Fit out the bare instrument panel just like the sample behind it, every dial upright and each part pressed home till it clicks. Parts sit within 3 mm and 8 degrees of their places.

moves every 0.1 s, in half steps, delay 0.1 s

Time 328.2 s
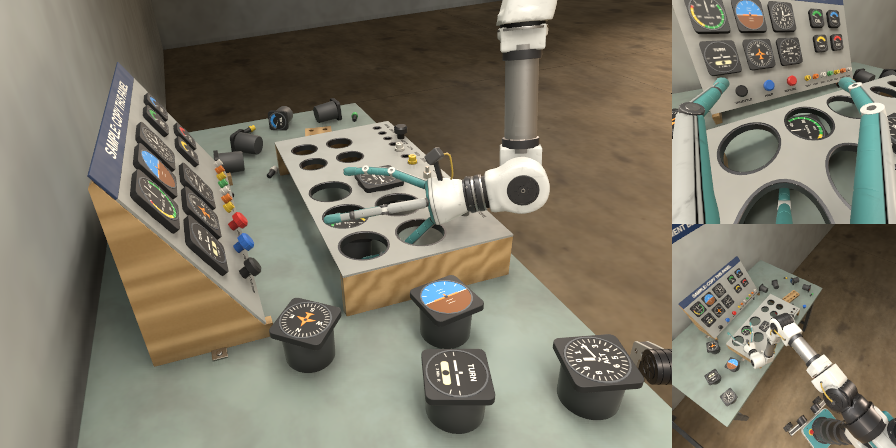C532 R497621449405524520530549582175t500404700i584548700m417550699e580521474

R541472490499496488500e504470528
R558458485496494480500m500499500
R567448487495496474500m499497500
R571442487493498471500
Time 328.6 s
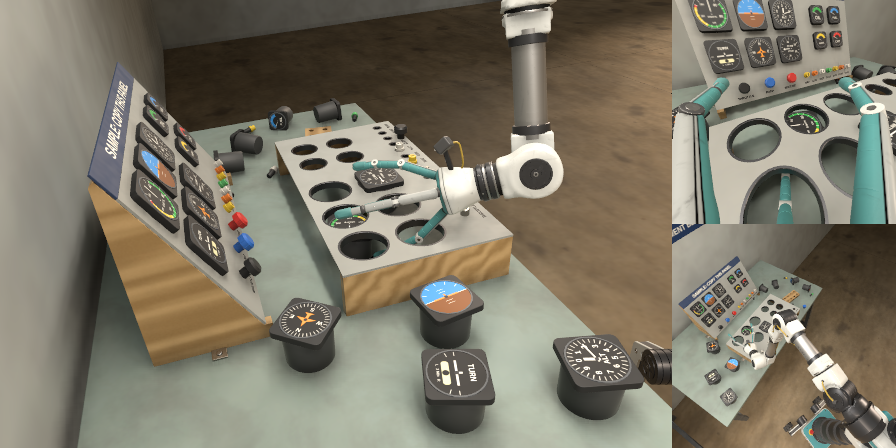C532 R505617447407533517532547582175t500404700i584548700m418550700e581513480

R569438488493500471500m499498500
R563434488494500473500
R553434491495500474500
R536432494495500474500
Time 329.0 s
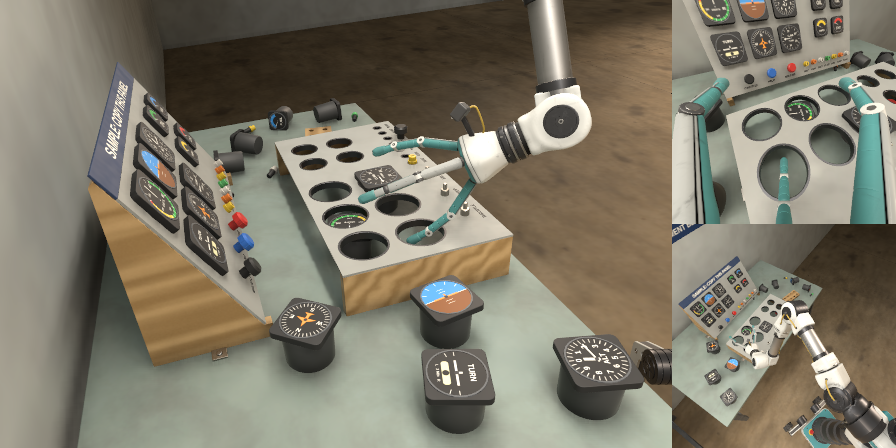C532 R516608446414548516539544581175t500404700i584548700m417548700e585500490

R518438497496500478500
R508454498497500484500
hold
hold
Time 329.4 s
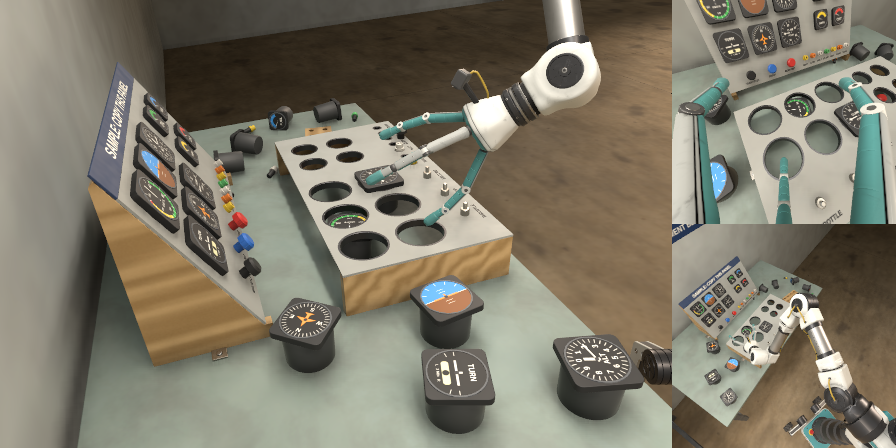C532 R518600445419557515544541580175t500404700i584548700m417548700e590492496

hold
hold
R502484501e503502510
R502472501
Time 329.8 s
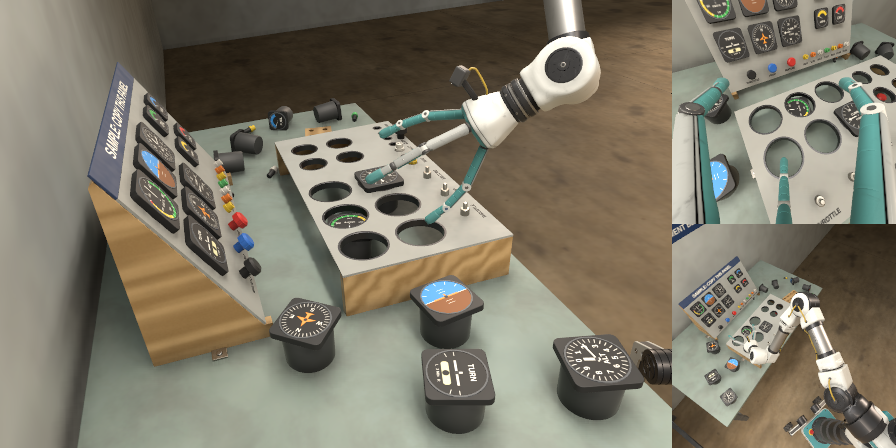C532 R518600445419557515544541580175t500404700i584548700m417548700e590492496

R502462501
R502462501
R502472499
hold
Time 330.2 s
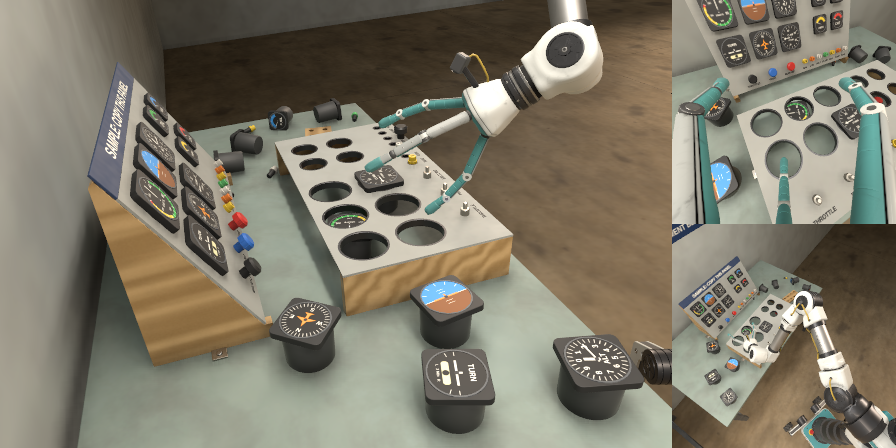C532 R518595445419557515544541580175t500404700i584548700m417548700e592489499

hold
hold
hold
R502496501e498496492
Re497482476
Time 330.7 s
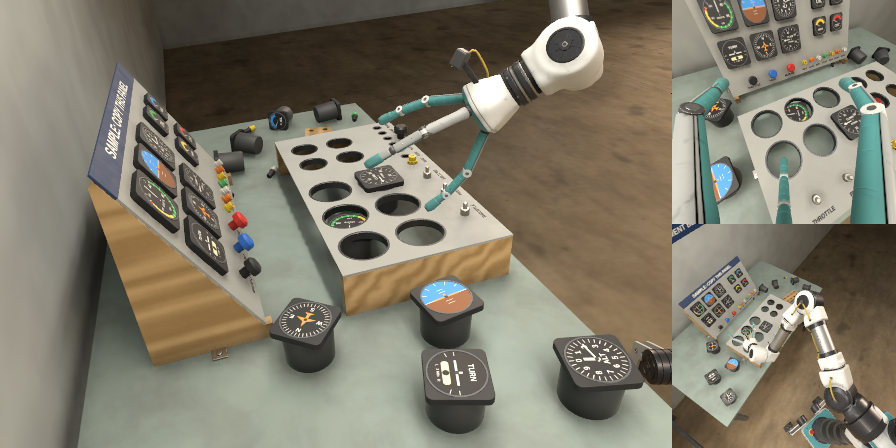C532 R518594445419557515544541580175t500404700i584548700m417548700e592489499

Re499468461
Re498462451
Re500458442
Re500460442
